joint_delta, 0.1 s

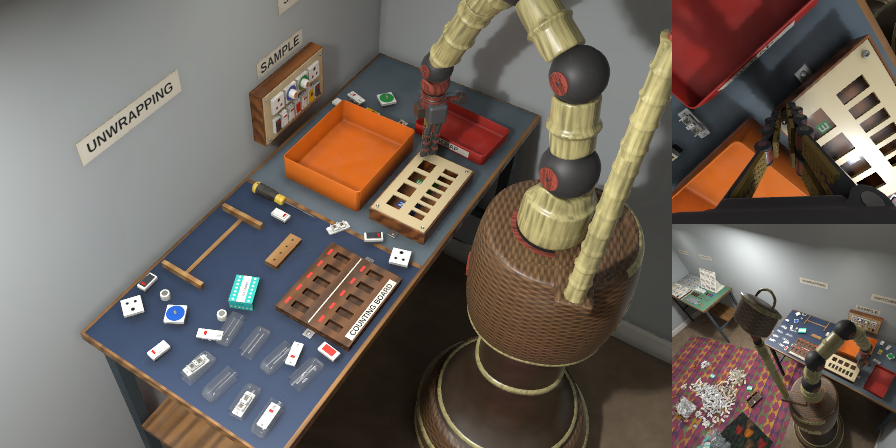R joints 44 12 38 104 0 26 -74, 365 -325 63, 0 0 -100, -49 87 0, 7. Torso joints 253. Base. Camera 248 1228 1474, 16 -64 -75, -97 -24 0

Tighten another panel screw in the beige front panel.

R496497502503499498784493 B500500500
